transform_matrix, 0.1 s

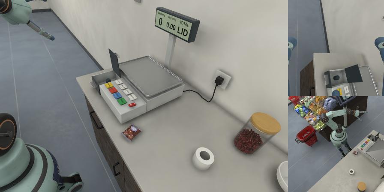R 213 331 422, 50 70 -52, 85 -51 13, 142, tips 0 -82 147, 71 41 147, -71 41 147. Camera 185 -424 619, 46 59 -66, 82 -56 6
matrix: 0.170 0.851 0.496 0.213 0.509 -0.507 0.695 0.331 0.843 0.135 -0.520 0.422; gripper: 0.142; thumb: 0.000 -0.082 0.147; index: 0.071 0.041 0.147; middle: -0.071 0.041 0.147

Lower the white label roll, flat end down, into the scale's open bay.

thumb: 0.000 -0.081 0.147; index: 0.070 0.041 0.147; middle: -0.070 0.041 0.147
